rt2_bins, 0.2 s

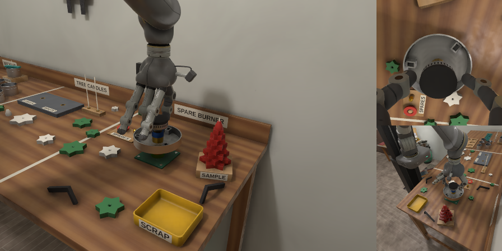R 579 -109 922, -3 -1 -100, -97 -23 3, 73, tips 0 -49 176, 30 125 157, 0 47 178, -30 125 157. Camera 65 -576 1239, 74 52 -43, 59 -80 5

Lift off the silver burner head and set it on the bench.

0 127 128 125 128 128 128 131 128 128 128 128 128 128 128 128 128 128 128 128
